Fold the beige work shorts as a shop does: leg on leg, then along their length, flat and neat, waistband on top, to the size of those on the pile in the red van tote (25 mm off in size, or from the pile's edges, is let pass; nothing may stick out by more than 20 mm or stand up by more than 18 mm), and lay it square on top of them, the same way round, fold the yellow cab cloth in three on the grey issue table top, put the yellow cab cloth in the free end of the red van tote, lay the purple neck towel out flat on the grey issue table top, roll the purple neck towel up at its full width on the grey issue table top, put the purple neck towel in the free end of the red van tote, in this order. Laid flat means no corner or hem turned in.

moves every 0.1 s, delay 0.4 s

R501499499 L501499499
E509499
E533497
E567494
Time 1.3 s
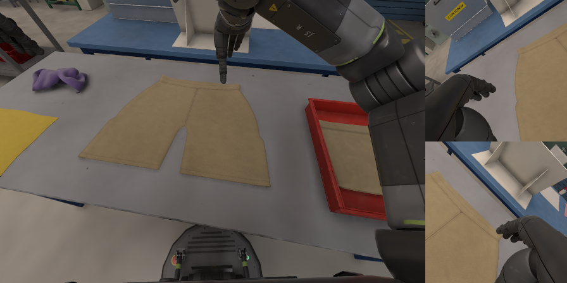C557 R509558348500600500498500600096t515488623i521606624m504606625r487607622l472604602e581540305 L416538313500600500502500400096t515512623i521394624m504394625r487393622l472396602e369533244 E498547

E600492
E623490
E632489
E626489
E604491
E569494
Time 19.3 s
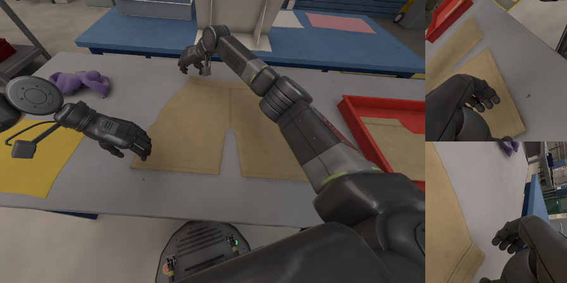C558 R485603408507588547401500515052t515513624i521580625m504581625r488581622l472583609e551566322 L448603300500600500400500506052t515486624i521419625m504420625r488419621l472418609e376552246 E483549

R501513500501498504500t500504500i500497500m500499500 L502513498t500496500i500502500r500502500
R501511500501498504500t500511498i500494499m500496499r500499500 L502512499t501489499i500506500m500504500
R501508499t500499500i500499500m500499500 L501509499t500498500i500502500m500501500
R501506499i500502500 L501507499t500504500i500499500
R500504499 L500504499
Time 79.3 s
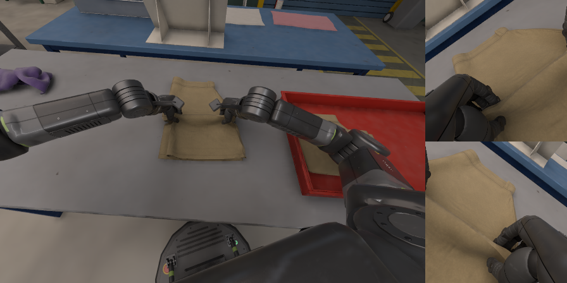C558 R518612344483599502487495599003t517543621i520561625m504562624r487558621l472559610e603587298 L473612345516599502484504401003t517457621i522439625m504439625r488442622l472442610e397558273 E483549

R500472499r501496499l501499500 L499472499501500500500t502474486m501511496r500502499
R500468499501500500500 L499468500
R500464499502500500500t502526486 L499465500502500500500i498520492r500502500l500501500e498481499
R499460499502500500500r500496498 L500459500502500499500t502473485e499478499
R499456500502500500500 L500456500502500499500m500511495r500502500e499477498
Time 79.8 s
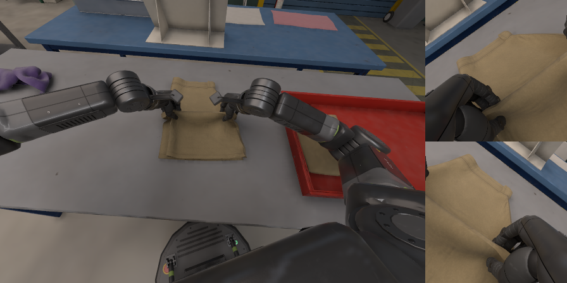C558 R518604343484599502487496599003t518543621i523561625m504561624r488556621l472559610e602584300 L473604344516599501485504401003t517457622i522439625m504440625r488444622l472443610e397554273 E483549

R499453500502500500500 L500454500502500500500e500477498
R500452500502500500500 L499453500502500500500e502478499
R500452500503500500500m501492497e490476515 L500452500502500500500i498521492r500502499e502478499
R500452501e495467513 L500452500502500499500e503479498
R500453501503500500500e500460510 L500453500503500500500l500501500e503479498
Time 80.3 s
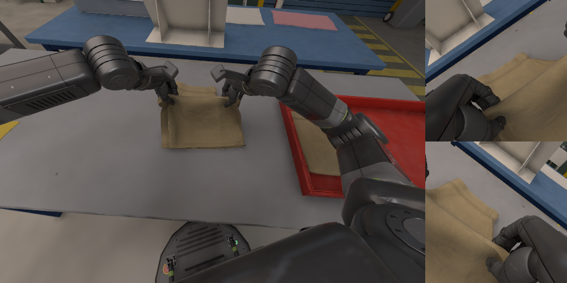C558 R518585344484599505487493599003t518543621i523561625m504561624r488555621l473558610e598577306 L473585345517599504485507401003t517457622i522439625m503440625r487445622l472444610e396543272 E483549

R499454500504500501500e503458506 L499455499504500500500t502472485m501511495e502480498
R498456500504499501500e502460504 L498456499505499499500e501482497
R497456500504499501500e499463504 L496456499505499499500e503482495
R496456501505499501500e496466503 L495456500505499499500r500502500
R495456501505499501500e494469503 L495456500505499500500m501512495
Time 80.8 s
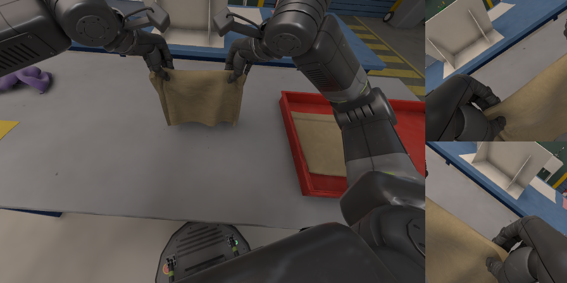C558 R519563345483598509487488599003t519543621i523561625m505560624r488555621l473558610e596561312 L473563345517598509485511402003t517457622i522439626m503441625r487445622l472445610e398533271 E483549

R496461501504499501500e494474502 L495461499504499500500
R497469501503499500500e497477500 L496469499503499500500
R498481500502500500500e501483498 L498481499
Ri497479492
Ll501501500
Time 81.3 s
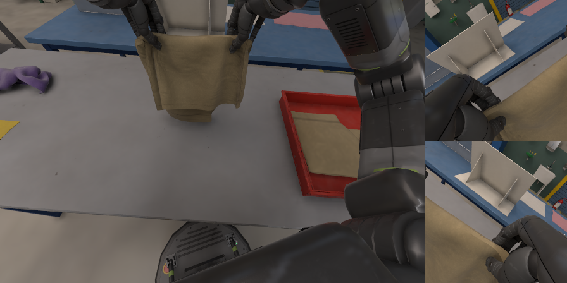C558 R517543346482597516486481597003t519543621i523561625m505561624r488555621l473558610e595545313 L471542346518597517486519403002t517457622i522439626m503441626r487446622l472445610e399524268 E483549

L499499499
Rl500499500
Rt502527486m500492497
hold
hold
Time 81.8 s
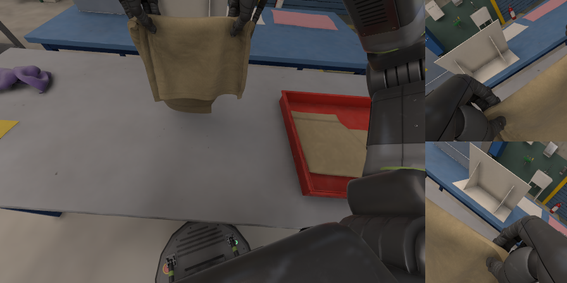C558 R516538346482597518486480597003t518543621i521561626m505560624r488554620l473558610e595540313 L471538346518597518487520403002t517457622i522439626m503441626r487446622l473445610e399522268 E483549

Ri499478491
Rm500491497l500499500
hold
Rt501528485
hold
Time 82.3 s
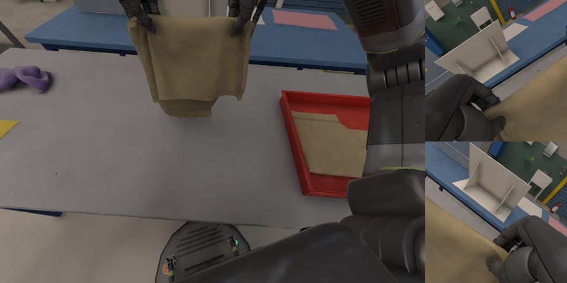C558 R516538346482597518486480597002t518543622i522561626m504560624r488555620l473557610e595540313 L471538346518597518487520403002t517457622i522439626m503441626r487446622l473446610e399522268 E483549

R496497500501499500500i497478491 L496497498501499500500
R491494502502498501500 L492495498502498500500
R484491506503496501500 L486491499503496500500
R479489508504494501500 L480489499504494500500
R475487510504493501500i495478491 L477487499504493500500
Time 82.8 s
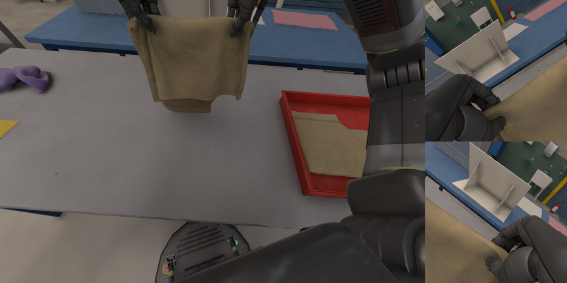C558 R516538346482597518486479597002t519543622i524561626m504560625r488555620l473556610e595540313 L471538346518597518487520403002t517457622i522439626m503441626r487446622l473446610e399522268 E483549

R474487510504493501500 L476487499504493500500
R474486510505493502500m501491496 L476486499504493500500
R475487510505493502500 L476487499505493500500
R476486510505493502500 L476487499505493500500
R476487511504493501500 L477487499505493500500i498521491
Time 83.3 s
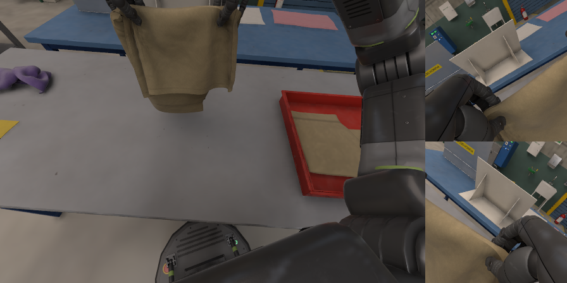C558 R507533351478595521477474594002t518544622i520561626m504560625r488554620l473556610e588539316 L462533346516595525496526404002t517457622i522439626m503441626r487446622l473446610e395522264 E483549

R476487511505493501500i501477491 L477487499504493500500
R475487510505493502500 L477487499504493501500e492496488
R478488509504494502500m500491496 L480488499504494500500
R483490507503495501500l500499500 L485490499503495500500
R490494504 L491494499502497500500
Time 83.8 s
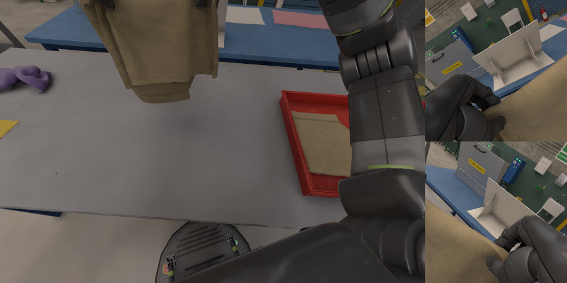C558 R495528357474593525467467588002t518544622i521561626m504560625r488554620l473556610e580537319 L451528347513593534507533406002t517457622i523439626m503441626r487446622l473446610e391521259 E483549

Rr500499500
Lt503472485r501502499
hold
Rr500498499
hold
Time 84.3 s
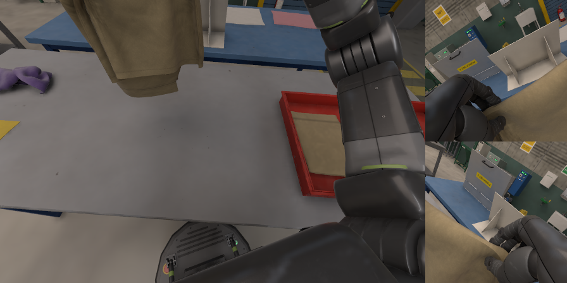C558 R487525361471592527461463584002t521543622i526560626m504560625r488554620l473555610e574536320 L444525348510592539514537408002t517457622i523439626m503441626r487446622l473446610e389521256 E483549

hold
L501499499
hold
hold
L501498499
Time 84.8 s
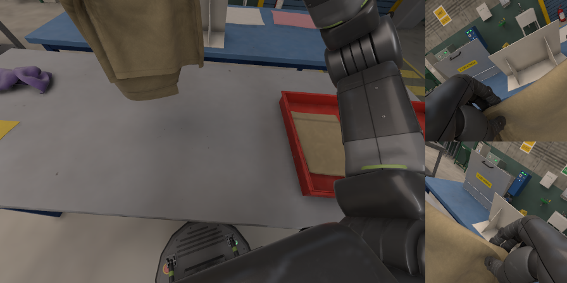C558 R487525361471592527461463584002t521543622i526560626m504560625r487553620l473555610e574537320 L444525348510592539514537408002t517457622i523439626m503441626r488446622l473446610e389521256 E483549

hold
hold
hold
B500499500
B497495498
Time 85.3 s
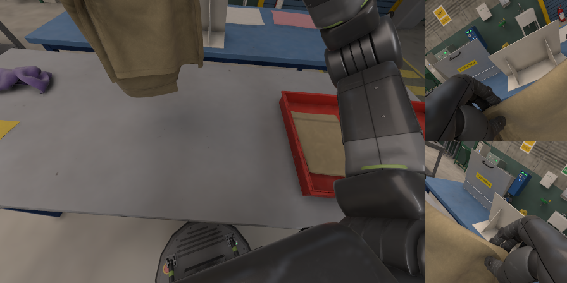C558 R487525361471592527461463584002t521543622i526560626m504560625r487553620l473555610e574537320 L444525348510592539514537408002t517457622i523439626m503441626r488446622l473446610e389520256 E483549

B493488494
B489480489
B484472485
B479464482
R503499498500499501500 B475457479
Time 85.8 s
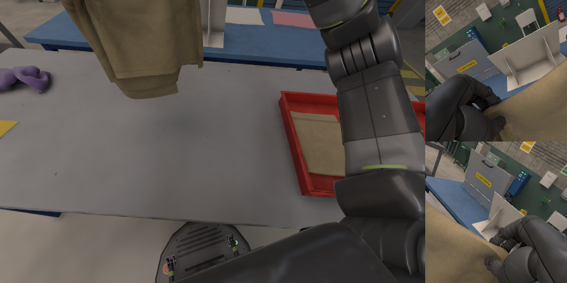C558 R487525361471592527461463584002t521543622i526560626m504560625r487553620l473555610e576536320 L444525348511592539514537408002t517457622i523439626m503441626r488446622l473446610e390520256 E483549

B472452476
B470447473
R501498499 B467444471
B466441469
B464439468
